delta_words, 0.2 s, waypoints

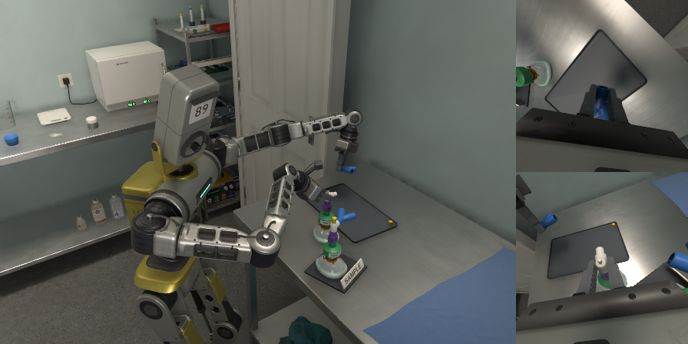R 213 799 1195, 71 62 34, 43 1 -90, 19. L 301 830 1440, -20 97 -14, 50 23 83, 21. Base. Camera 981, -1 51 86, 100 3 0

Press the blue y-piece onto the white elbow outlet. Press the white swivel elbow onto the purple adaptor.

R right 0 tipaway 0 close 19 L up 70 near 90 tipnear 14 ccw 28 tipleft 12 close 20 B500500500
